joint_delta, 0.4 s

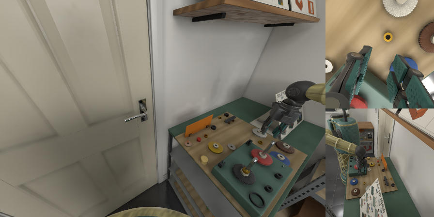R joints 130 36 46 96 -58 -71 43, 781 -213 139, 0 1 -100, 0 -100 -1, 37. Torso joints 494. Camera 125 47 561, 70 45 -56, 54 -84 0

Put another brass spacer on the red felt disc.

R438487485466470550486500
